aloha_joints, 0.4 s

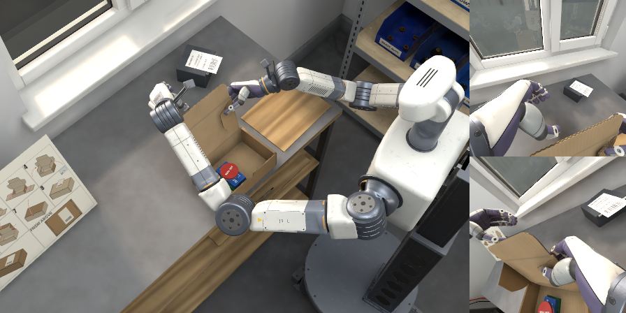R joints 39 13 -36 99 40 -57 89, 612 75 989, 4 95 -31, 95 -14 -28, 2, tips 14 40 123, 19 57 125, 3 57 124, -12 58 122, -28 57 109. L joints 70 29 -36 66 74 -74 20, 722 166 1069, -7 -55 -83, -98 19 -4, 64, tips 15 -7 124, 21 -86 125, 4 -86 125, -13 -87 121, -28 -89 109. Torso joints 659. Base. Camera 8 929 2538, 27 -41 -87, -82 -57 1
[1.229, 0.504, -0.626, 1.143, 1.293, -1.288, 0.355, 0.66, 0.015, -0.007, 0.124, 0.021, -0.086, 0.125, 0.004, -0.086, 0.125, -0.013, -0.087, 0.121, -0.028, -0.089, 0.109, 0.681, 0.222, -0.623, 1.733, 0.703, -0.993, 1.553, 0.03, 0.014, 0.040, 0.123, 0.019, 0.057, 0.125, 0.003, 0.057, 0.124, -0.012, 0.058, 0.122, -0.028, 0.057, 0.109, 0.659, 0.000, 0.000, 0.000]

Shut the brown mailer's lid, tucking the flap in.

[1.304, 0.426, -0.766, 1.275, 1.119, -1.407, 0.567, 0.67, 0.015, -0.007, 0.124, 0.021, -0.086, 0.125, 0.004, -0.087, 0.125, -0.013, -0.087, 0.121, -0.028, -0.089, 0.109, 0.681, 0.219, -0.626, 1.729, 0.699, -1.001, 1.558, 0.00, 0.018, 0.073, 0.104, 0.020, 0.036, 0.114, 0.004, 0.046, 0.118, -0.012, 0.054, 0.121, -0.027, 0.055, 0.109, 0.659, 0.000, 0.000, 0.000]
